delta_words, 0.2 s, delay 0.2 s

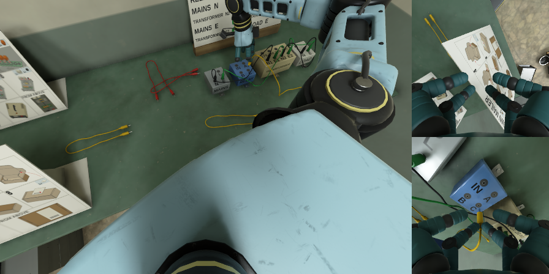R 175 482 562, 33 94 -4, 30 -6 95, 33, tips 19 -24 109, 19 24 109, -19 9 130, -19 -9 129. L -515 264 40, 1 100 0, -13 0 -99, 32, tips 19 24 109, 19 -24 109, -19 -17 131, -19 17 131. Base. Head -40 68. Camera 592, 0 93 38, 100 0 0

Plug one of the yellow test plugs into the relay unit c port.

R right 1 down 6 near 1 tipnear 1 tipright 2i500500500m498490496r499510496 L right 0 tipaway 0 close 1t500500500i500500500m500500500r500500500 B500500500
